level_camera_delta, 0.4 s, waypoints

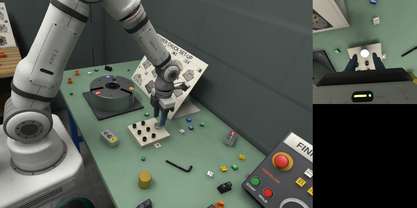R 78 543 665, 0 100 0, 46 0 -89, 46. Base. Camera 1474, 7 58 81, 99 -12 0

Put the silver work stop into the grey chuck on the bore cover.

R499530500500500500500 B500500500
